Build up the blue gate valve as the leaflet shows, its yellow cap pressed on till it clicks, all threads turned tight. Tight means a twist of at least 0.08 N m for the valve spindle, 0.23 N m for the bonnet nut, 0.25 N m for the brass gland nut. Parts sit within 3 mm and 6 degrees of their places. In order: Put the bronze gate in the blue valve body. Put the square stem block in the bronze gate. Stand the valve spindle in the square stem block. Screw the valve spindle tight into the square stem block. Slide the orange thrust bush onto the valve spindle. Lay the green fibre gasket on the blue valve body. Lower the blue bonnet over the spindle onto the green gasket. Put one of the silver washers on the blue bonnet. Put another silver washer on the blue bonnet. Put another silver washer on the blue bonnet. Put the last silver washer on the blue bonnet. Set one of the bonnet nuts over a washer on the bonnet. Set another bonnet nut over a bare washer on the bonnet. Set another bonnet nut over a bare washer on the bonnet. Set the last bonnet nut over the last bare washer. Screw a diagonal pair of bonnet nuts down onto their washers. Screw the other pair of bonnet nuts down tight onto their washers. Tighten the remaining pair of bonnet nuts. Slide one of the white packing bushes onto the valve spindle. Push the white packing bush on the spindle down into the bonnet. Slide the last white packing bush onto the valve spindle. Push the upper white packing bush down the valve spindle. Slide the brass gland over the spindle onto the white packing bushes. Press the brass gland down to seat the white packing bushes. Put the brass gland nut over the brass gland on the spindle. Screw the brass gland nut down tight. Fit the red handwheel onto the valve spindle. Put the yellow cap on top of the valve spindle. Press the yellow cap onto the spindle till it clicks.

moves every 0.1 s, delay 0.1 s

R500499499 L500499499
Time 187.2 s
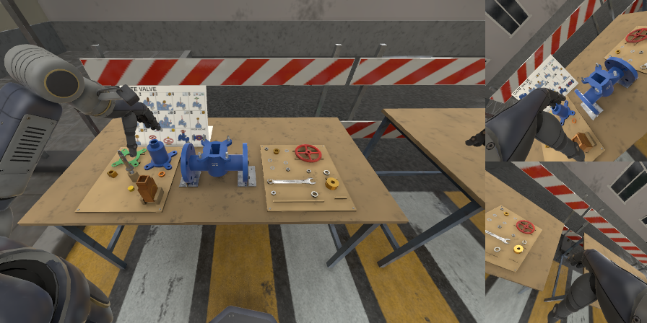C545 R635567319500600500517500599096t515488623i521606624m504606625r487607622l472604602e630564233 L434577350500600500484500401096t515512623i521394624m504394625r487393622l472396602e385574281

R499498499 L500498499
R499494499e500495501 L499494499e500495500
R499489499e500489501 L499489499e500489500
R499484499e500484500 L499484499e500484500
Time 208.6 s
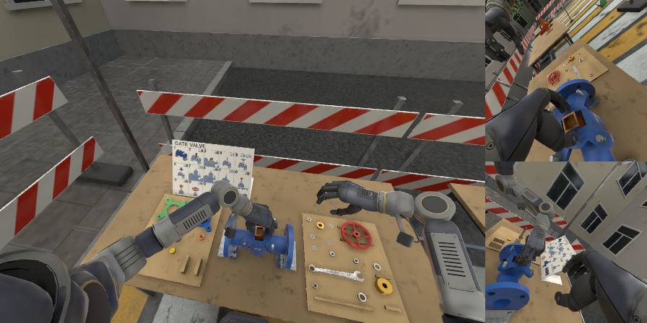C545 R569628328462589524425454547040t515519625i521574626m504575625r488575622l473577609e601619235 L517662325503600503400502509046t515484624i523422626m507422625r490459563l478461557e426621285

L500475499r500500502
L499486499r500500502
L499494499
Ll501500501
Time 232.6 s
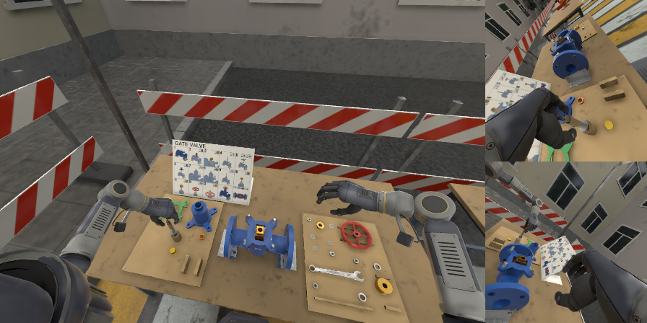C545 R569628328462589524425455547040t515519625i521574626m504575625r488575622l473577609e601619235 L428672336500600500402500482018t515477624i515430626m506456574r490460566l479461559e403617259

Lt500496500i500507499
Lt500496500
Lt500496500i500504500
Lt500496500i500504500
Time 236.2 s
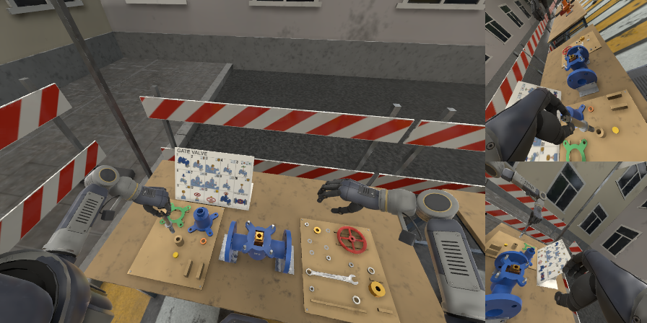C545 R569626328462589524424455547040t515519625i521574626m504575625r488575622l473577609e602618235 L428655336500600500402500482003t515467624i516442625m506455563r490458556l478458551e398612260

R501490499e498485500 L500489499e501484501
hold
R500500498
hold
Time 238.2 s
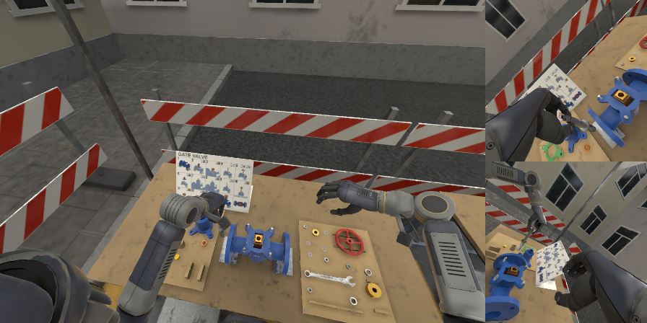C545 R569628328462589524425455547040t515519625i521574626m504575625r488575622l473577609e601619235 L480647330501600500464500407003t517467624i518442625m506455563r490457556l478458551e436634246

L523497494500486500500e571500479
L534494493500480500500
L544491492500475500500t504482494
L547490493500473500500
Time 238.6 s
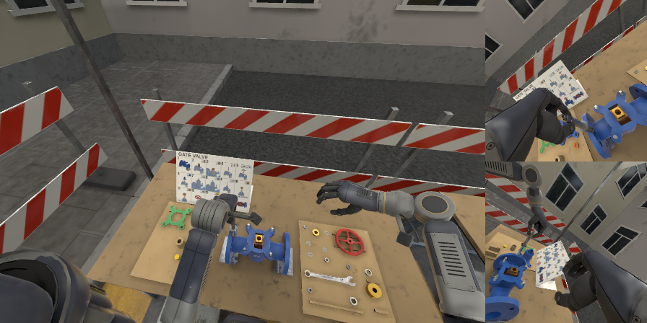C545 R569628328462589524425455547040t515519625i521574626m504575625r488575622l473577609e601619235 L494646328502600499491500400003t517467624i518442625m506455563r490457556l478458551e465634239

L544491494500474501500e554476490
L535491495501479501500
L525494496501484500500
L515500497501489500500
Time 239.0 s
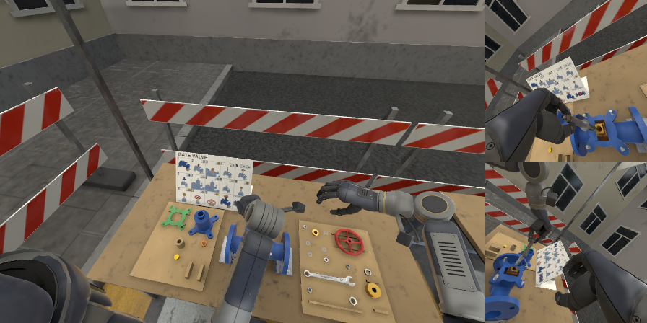C545 R568629328461589524425454547040t515519625i521574626m504575625r488575622l473577609e600619235 L512642326501600500526500403003t518467624i518442625m506455563r490457556l478458551e487624234

L508504498501494500500
L503504499
L499503499
R499499499 L498502499
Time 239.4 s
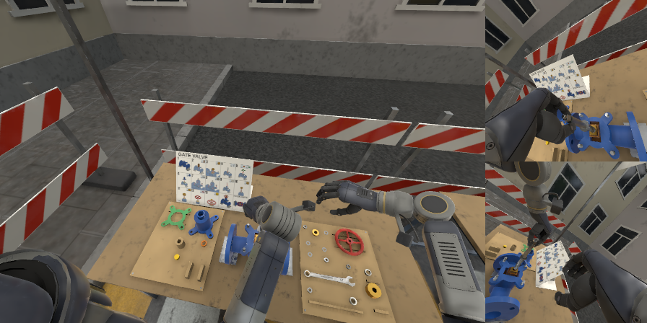C545 R568628328461589524425454547040t515519625i521574626m504575625r488575622l473577609e601619235 L516644325501600501533501406003t518467624i518442625m506455563r490457556l478458551e492621233

hold
hold
hold
hold
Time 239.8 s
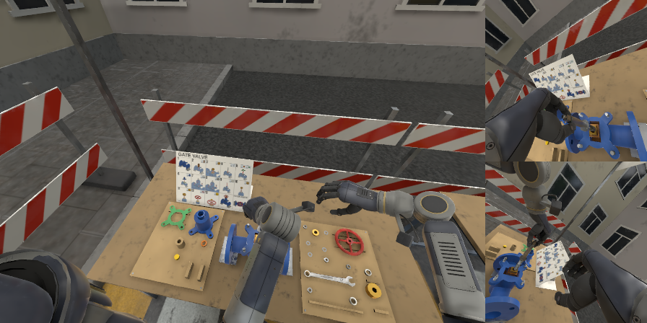C545 R568628328461589524425454547040t515519625i521574626m504575625r488575622l473577609e601619235 L516645325501600501533501406003t518467624i518442625m506455563r490457556l478458551e491622233

hold
hold
L497498499
hold
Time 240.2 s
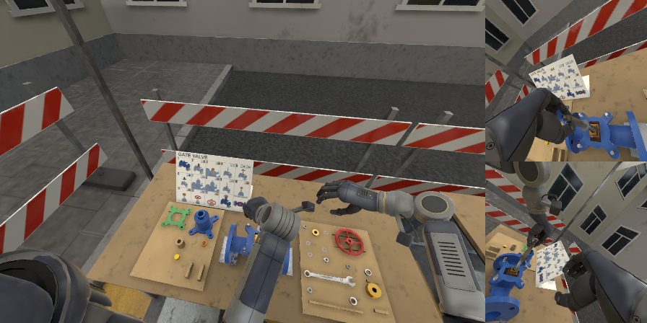C545 R568628328461589524425454547040t515519625i521574626m504575625r488575622l473577609e601619235 L516645325501600501533501406003t518467624i518442625m506455563r490457556l478458551e491622233

hold
hold
hold
hold
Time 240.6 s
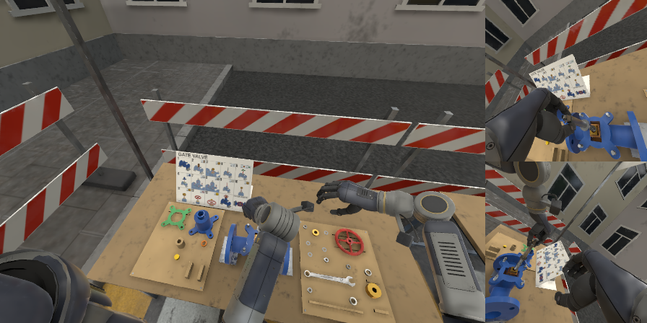C545 R568628328461589524425454547040t515519625i521574626m504575625r488575622l473577609e601619235 L515644325501600501533501406003t518467624i518442625m506455563r490457556l478458551e491622233

hold
L499502500499503500500
L499504500499506501500
L498504500500505501500
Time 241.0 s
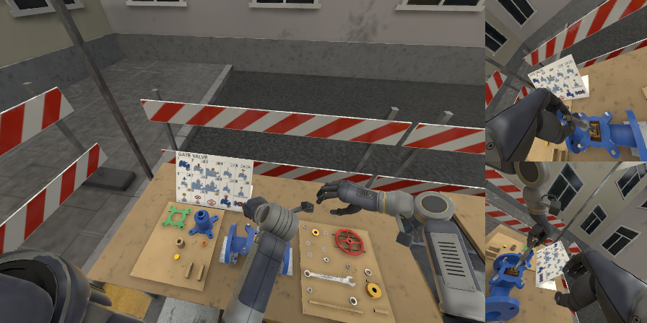C545 R568628328461589524425454547040t515519625i521574626m504575625r488575622l473577609e601619235 L515645325501600500530500405003t518467624i518442625m506455563r490457556l478458551e491622233

L499503499
L499502499
hold
L499500499
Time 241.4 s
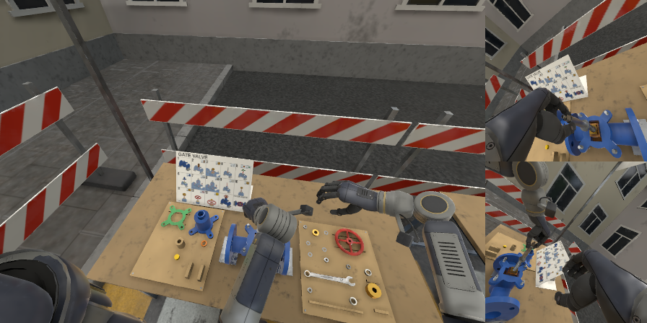C545 R568628328461589524425454547040t515519625i521574626m504575625r488575622l473577609e601619235 L515647326500600500527500404003t518467624i518442625m506455563r490457556l478458551e489623233

L499501499
hold
L498502499
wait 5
L499498499
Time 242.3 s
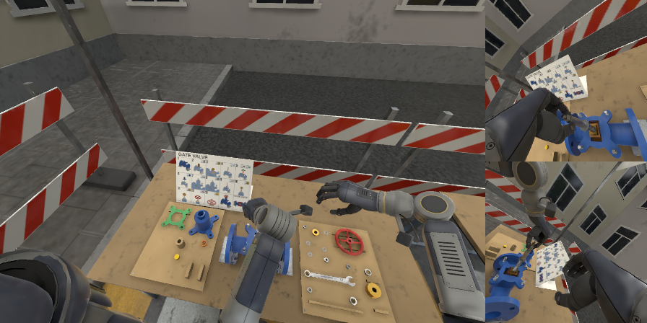C545 R568628329461589524425454547040t515519625i521574626m504575625r488575622l473577609e601619235 L515647326500600501527500404003t518467624i518442625m506455563r490457556l478458551e489623234

L499496499
L499495499
hold
L499497499
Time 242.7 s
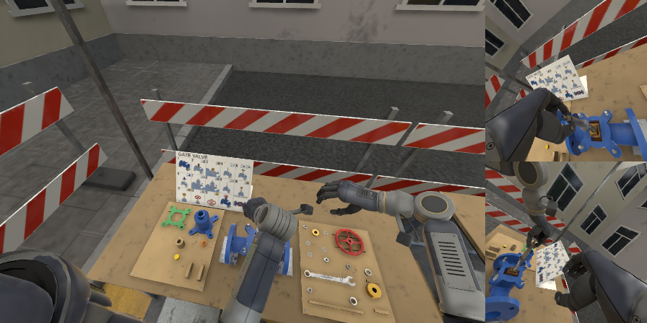C545 R568628328461589524425454547040t515519625i521574626m504575625r488575622l473577609e601619235 L515646326500600500527500404003t518467624i518442625m506455563r490457556l478458551e490623233

hold
hold
hold
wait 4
L498499499500500501500
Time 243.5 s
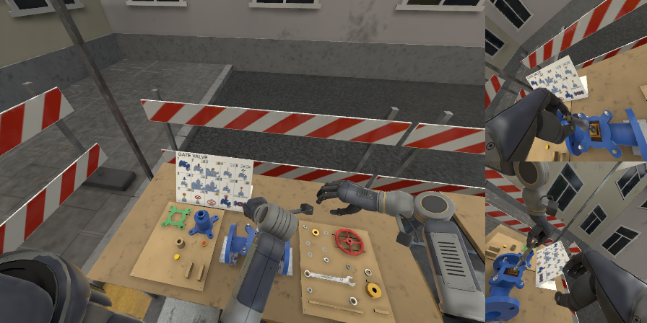C545 R568628328461589524425454547040t515519625i521574626m504575625r488575622l473577609e601619235 L515646326500600500527500404003t518467624i518442625m506455563r490457556l478458551e490622233

L498499499501500502500
L499500499
L499501499500500500500
L498501499
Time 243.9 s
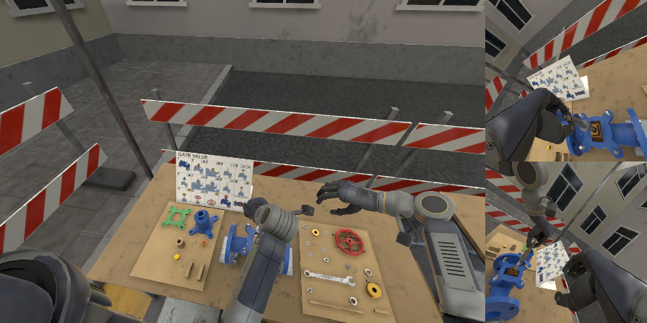C545 R568628328461589524425454547040t515519625i521574626m504575625r488575622l473577609e601619235 L515646326498600501527501404003t518467624i518442625m506455563r490457556l478458551e490623233

L498501499
hold
L499500499
L499500499t501482493i501518492
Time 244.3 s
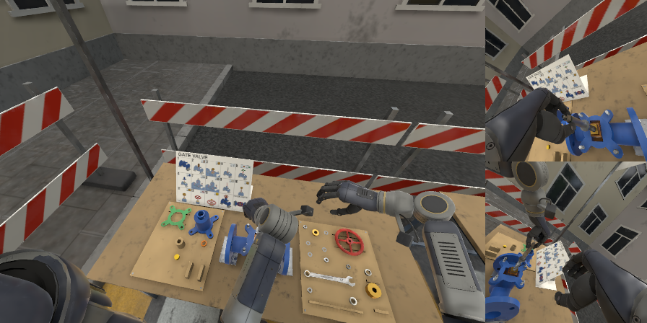C545 R568628328461589524425454547040t515519625i521574626m504575625r488575622l473577609e601619235 L515647326498600501527501404003t518467624i518442625m506455563r490457556l478458551e490623233

L498500499
hold
hold
L499500499
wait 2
L499500499500521500500e481512504
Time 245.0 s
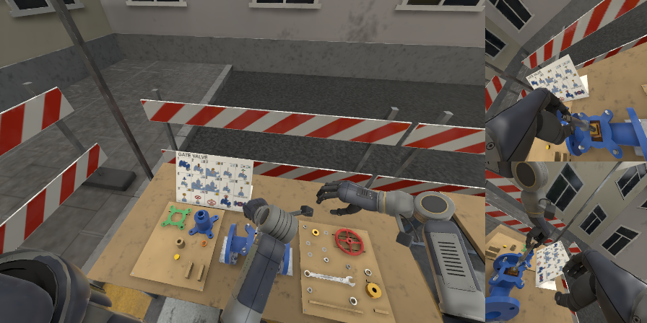C545 R568628329461589524425454547040t515519625i521574626m504575625r488575622l473577609e601619235 L515647326498600501527501404003t518467624i517442625m506455563r490457556l478458551e489623233

L499500499500543500500
L499500500500550499500e466519513
L499500500500550499500
L500500500500550499500
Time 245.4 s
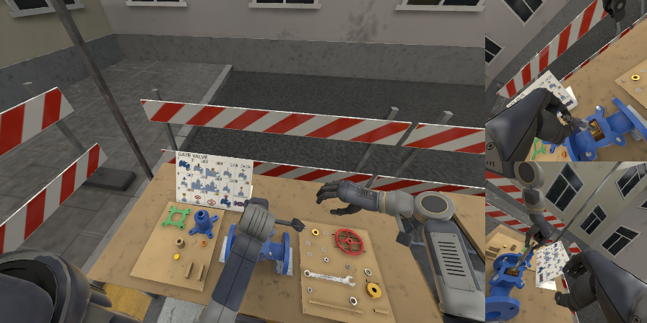C545 R568628329461589524425454547040t515519625i521574626m504575625r488575622l473577609e601619235 L515647326499600501477501403003t518467624i517442625m506455563r490457556l478458551e478629237

L501500499499548499500e502501523
L501499499500538499500
L499499500500527499500e516494515
L499499500500522500500t500482494e533486510
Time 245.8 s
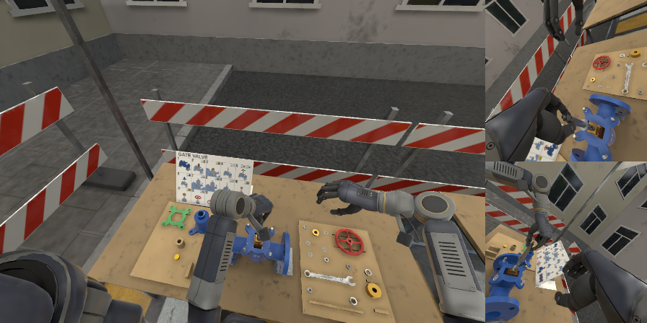C545 R569628328461589524425454547040t515519625i521574626m504575625r488575622l473577609e601619235 L516648326500600501421501439003t519467624i517442625m506455563r490457556l478458551e477630245

L498499500500521500500e552473508
L498499500500519500500e568454508
L500499498500515500500e567443509
L502500496500508500500e540461505
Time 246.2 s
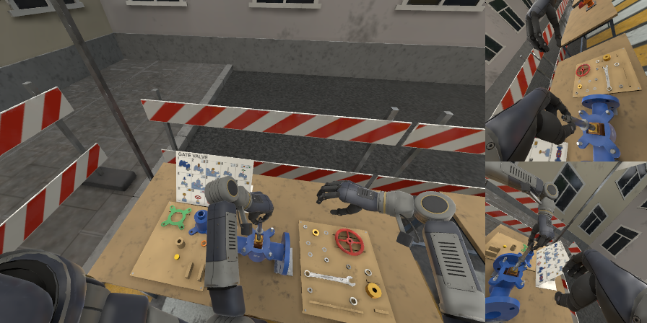C545 R569628328462589524425454547040t515519625i521574626m504575625r488575622l473577609e601619235 L516648327501600501406501467003t518467624i517442625m506455563r490457556l478458551e499618249

L500499497e512486502
L497499498500501501500e501498501
hold
hold
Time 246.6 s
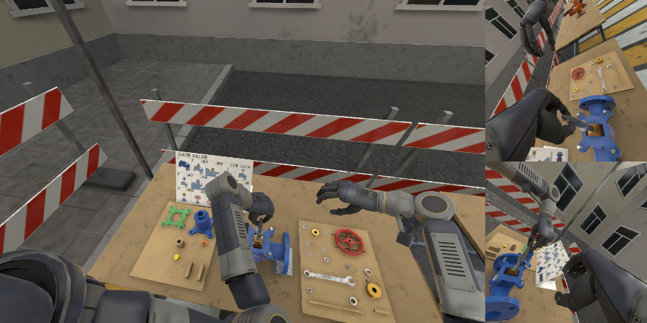C545 R568628328461589524425454547040t515519625i521574626m504575625r488575622l473577609e600619235 L516648326501600501403501474003t518467624i517442625m506455563r490457556l478458551e508608250

hold
hold
L499500499500499500500t500491497i501509497
L499500499499499500500t501500500i500501500e504495501
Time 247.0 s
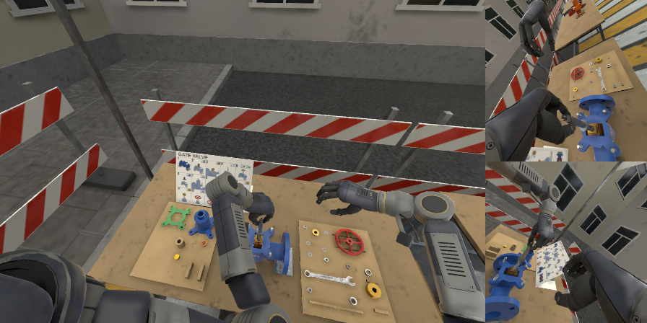C545 R568628328461589524425454547040t515519625i521574626m504575625r488575622l473577609e601619235 L516648326500600501403500474003t518467624i517442625m506455563r490457556l478458551e508608250

L498500499499498500500t500502500i500499500e505494501
L498500499500495500500t500503500i500497500
L499500499500482501500t500503500i500497500e498503482
L499500499500470500500t499505500i499493500m500501503r500501502l500501501e496504469
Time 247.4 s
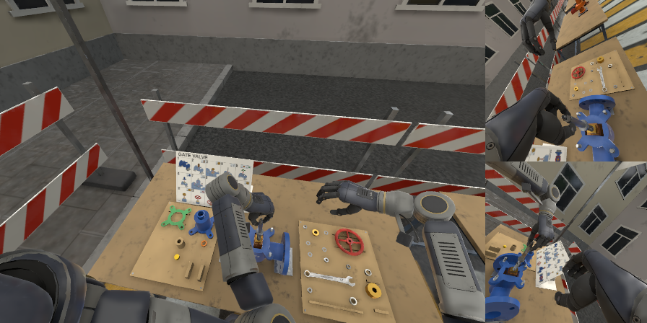C545 R568628328461589524425454547040t515519625i521574626m504575625r488575622l473577609e601619235 L516648326500600500405500470007t518469624i517440625m506455563r490457556l478458551e510607249

L498499498501464500500i499494500m500501506r500500504l501502505e495501463
L499497498501465500500t498503500i498495500r500501504l500501504e494499465
L499489499500478500500m500500506l501502504
L499480501500492500500m500500502r500503504l500501504e500500499
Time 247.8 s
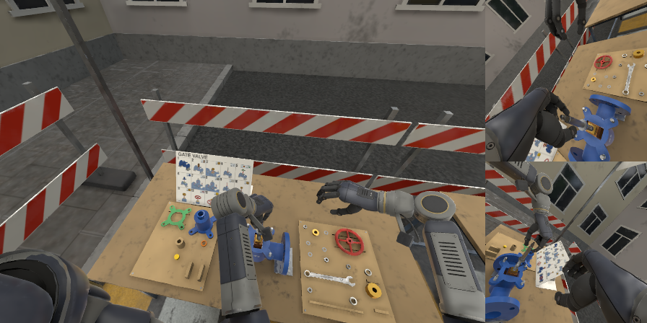C545 R568628328461589524425454547040t515519625i521574626m504575625r488575622l473577609e601619235 L516647326500600500431500428015t517474624i516433625m506456568r490458560l478460554e508607234

L499471501m500500502r500502505l501501504e499504508
L497465500t499500500m500500502e505496510
L494465499500498500500e507493511
L489467500500496500500m500500502r500500501l500500501e503499514
